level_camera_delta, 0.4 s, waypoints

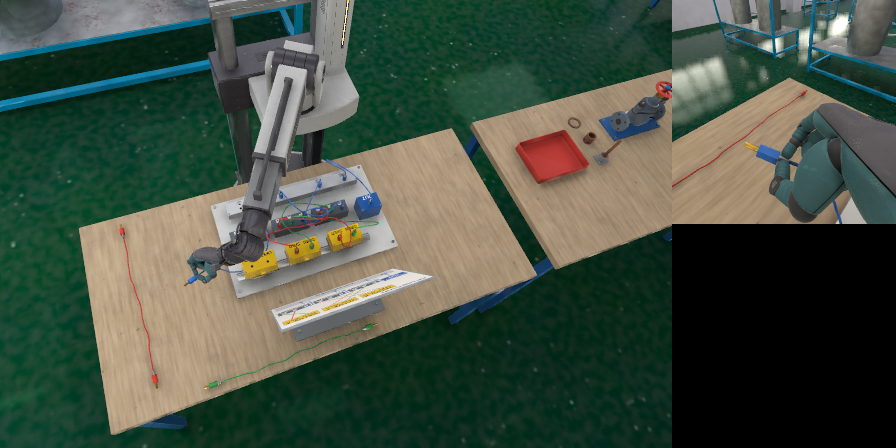R -297 1289 426, -34 79 -51, -74 11 66, 0, tips 17 37 105, 19 55 103, 7 33 72, -8 29 65, -17 31 58. Base. Camera 2276, 8 90 43, 100 -9 0

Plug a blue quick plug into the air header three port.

R500499501t501505498i501495497m500500500r500500498l501500500 B434522500
